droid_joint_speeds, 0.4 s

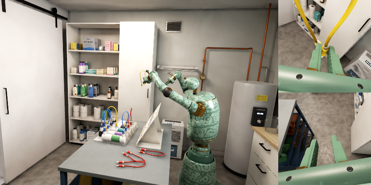R joints 133 83 -62 118 -121 118 -16, 432 -377 366, 73 13 -67, 24 -97 8, 28. L joints 126 -5 -69 48 -110 68 -12, 653 -148 410, 54 -68 -49, -78 -62 0, 14. Torso joints 226. Base. Camera 364 1831 642, 17 -97 -17, -98 -18 4

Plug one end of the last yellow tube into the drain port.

[0.01, -0.01, 0.00, 0.01, -0.01, 0.02, 0.01, 0.74, 0.00, 0.03, 0.00, 0.04, -0.01, 0.00, 0.02, 1.00, 0.000, 0.011, -0.133, 0.406]
